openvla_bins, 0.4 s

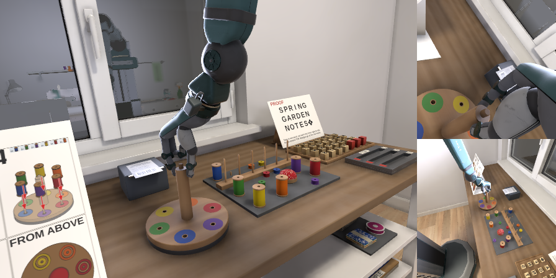R -56 64 511, 9 96 25, -81 -8 58, 10, tips 12 28 125, 19 62 125, 7 45 70. Base. Camera 323, -9 -96 -26

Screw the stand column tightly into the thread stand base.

128 128 128 128 128 128 45 126 109 133 124 146 133 128 128 128 128 128 128
